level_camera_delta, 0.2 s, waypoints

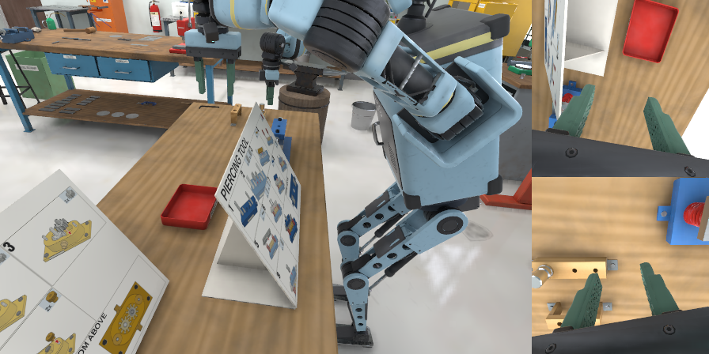R 34 399 1147, 0 100 0, 11 0 -99, 45. L -105 218 683, 1 100 0, -99 1 12, 57. Base. Camera 1380, 3 56 83, 100 -5 0

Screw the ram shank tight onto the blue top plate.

R486512558500428501500 L500500500499500500500 B500500500
